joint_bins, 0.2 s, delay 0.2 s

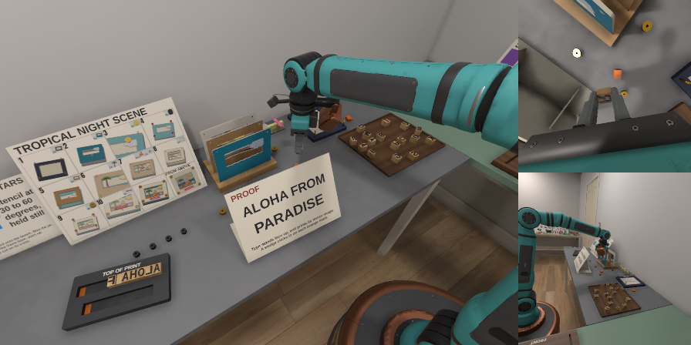R joints 0 2 101 3 80 137, 661 14 131, -5 4 -100, 67 -74 -6, 24. Base. Camera 253 432 632, 57 -37 -73, -59 -80 -6

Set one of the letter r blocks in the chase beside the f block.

111 133 122 130 131 138 0 128 128 128
